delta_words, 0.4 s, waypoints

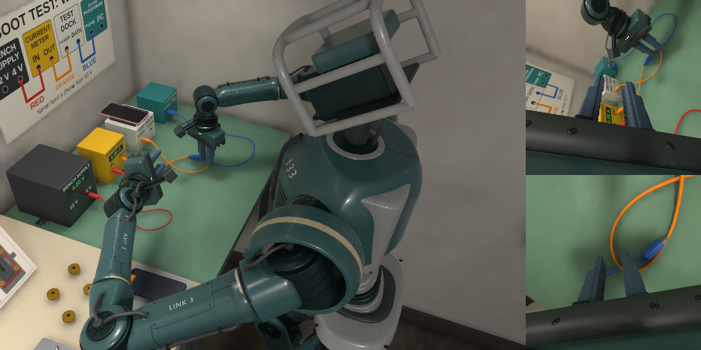R -96 929 1130, 1 100 1, -76 1 65, 22. L -193 758 902, 16 21 96, 28 93 -25, 26. Base. Camera 970, 5 65 75, 100 -8 0

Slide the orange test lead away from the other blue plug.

R left 1 down 27 near 2 tipaway 0 B500500500
